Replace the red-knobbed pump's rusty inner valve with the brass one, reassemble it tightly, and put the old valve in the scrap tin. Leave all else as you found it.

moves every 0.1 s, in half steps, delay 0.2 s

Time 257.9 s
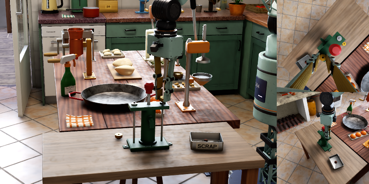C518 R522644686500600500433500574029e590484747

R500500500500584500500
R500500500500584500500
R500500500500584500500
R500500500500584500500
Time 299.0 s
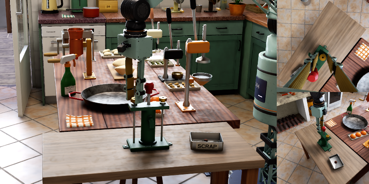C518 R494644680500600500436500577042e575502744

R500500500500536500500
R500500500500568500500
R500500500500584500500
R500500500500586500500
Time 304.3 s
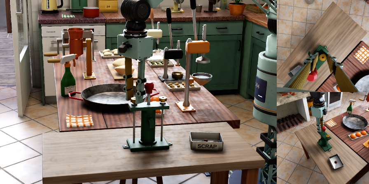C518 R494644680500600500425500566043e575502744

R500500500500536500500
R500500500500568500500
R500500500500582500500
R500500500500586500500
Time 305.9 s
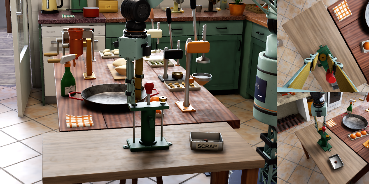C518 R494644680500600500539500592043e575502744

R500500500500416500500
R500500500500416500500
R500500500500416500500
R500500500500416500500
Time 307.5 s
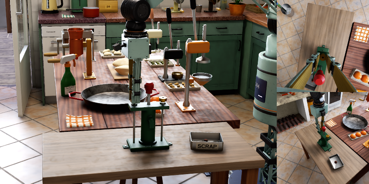C518 R494644680500600500482500598031e575502744

R500500500500584500500
R500500500500578500511
R500500500500548500500
R500500500500508500500
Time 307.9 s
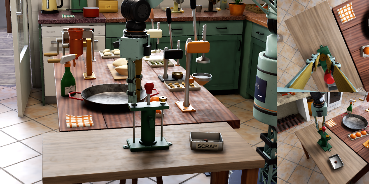C518 R494644680500600500542500591031e575502744

R500500500500464500500
R500500500500432500500
R500500500500418500500
R500500500500414500500
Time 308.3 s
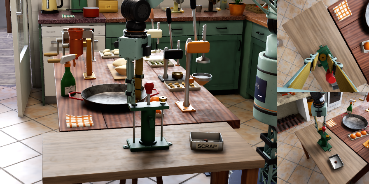C518 R494644680500600500539500592042e575502744

R500500500500416500500
R500500500500416500500
R500500500500416500500
R500500500500416500500
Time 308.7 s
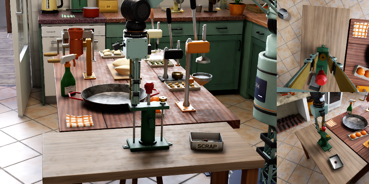C518 R494644680500600500478500597042e575502744

R500500500500416500500
R500500500500422500470
R500500500500452500500
R500500500500492500500
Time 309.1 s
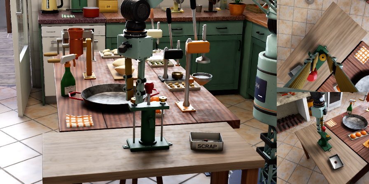C518 R494644680500600500425500567042e575502744

R500500500500536500500
R500500500500568500500
R500500500500584500500
R500500500500586500500
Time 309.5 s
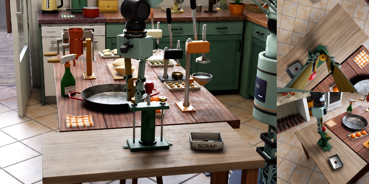C518 R494644680500600500428500569031e575502744

R500500500500584500500
R500500500500584500500
R500500500500584500500
R500500500500584500500
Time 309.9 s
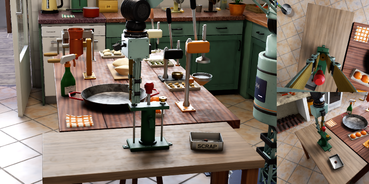C518 R494644680500600500482500598031e575502744

R500500500500584500500
R500500500500578500500
R500500500500550500500
hold
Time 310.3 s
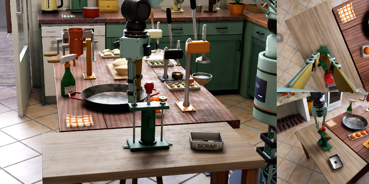C518 R494644680500600500542500591031e575502744

hold
hold
R500500500500498500511
R500500500500490500500
R500500500500462500500
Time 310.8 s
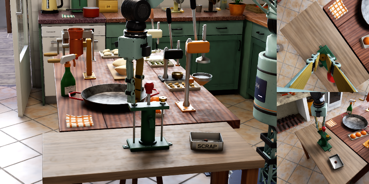C518 R494644680500600500555500584031e575502744

R500500500500434500500
R500500500500418500500
R500500500500414500500
R500500500500416500500
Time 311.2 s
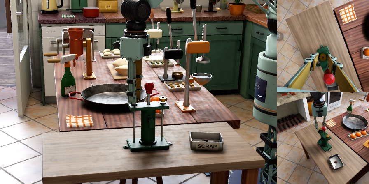C518 R494644680500600500524500597042e575502744

R500500500500416500500
R500500500500416500500
R500500500502416501500
R500500500502416501500
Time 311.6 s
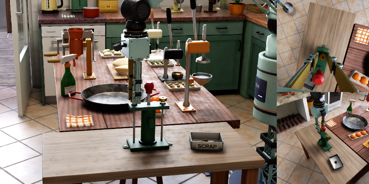C518 R494644680500600500463500593042e575502744

R500500500500422500470
R499500502500452500500
R499500502500492500500
R503500499500536500500
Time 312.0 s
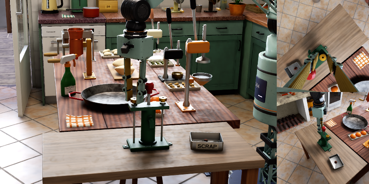C518 R494644680500600500418500557042e575502744

R500500500500568500500
R500500500500582500500
R500500500500584500500
R500500500500586500500
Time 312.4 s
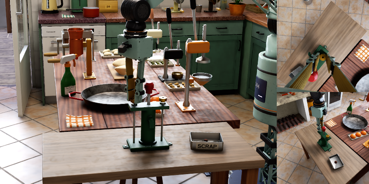C518 R494644680500600500439500579031e575502744

R500500500500586500500
R500500500500584500500
R500500500500582500500
R499500502500584500500
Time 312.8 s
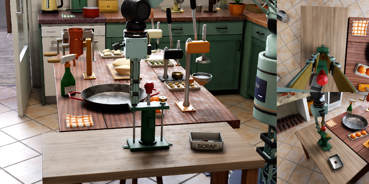C518 R494644680500600500497500600031e575502744

R499500502500578500511
R499500502500548500500
R500500500500510500500
R500500500500464500500
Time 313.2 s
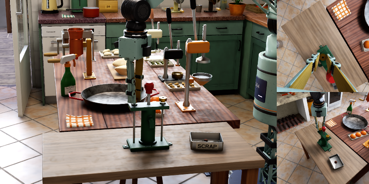C518 R494644680500600500552500586034e575502744

R500500500500432500500
R500500500500416500500
R500500500500414500500
R500500500500416500500
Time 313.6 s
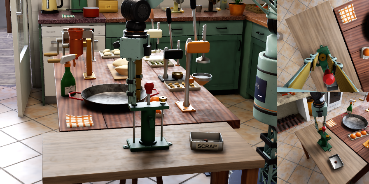C518 R494644680500600500524500597042e575502744

R500500500500416500500
R500500500500416500500
R500500500500416500500
R500500500500416500500
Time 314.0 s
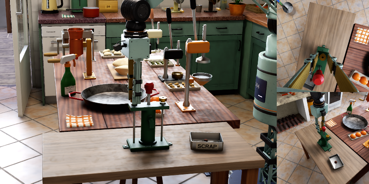C518 R494644680500600500463500593042e575502744

R500500500500422500470
R500500500500452500500
R500500500500492500500
R500500500500536500500
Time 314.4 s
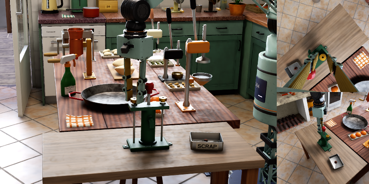C518 R494644680500600500421500561042e575502744

R500500500500568500500
R500500500500582500500
R500500500500586500500
R500500500500586500500
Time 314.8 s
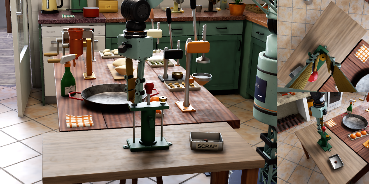C518 R494644680500600500439500579031e575502744

R500500500500584500500
R500500500500584500500
R500500500500584500500
R499500502500584500500
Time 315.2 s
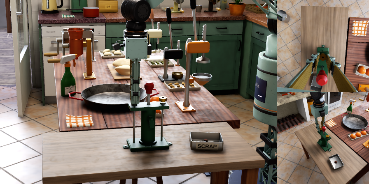C518 R494644680500600500497500600031e575502744

R499500502500578500500
R499500502500550500500
hold
hold
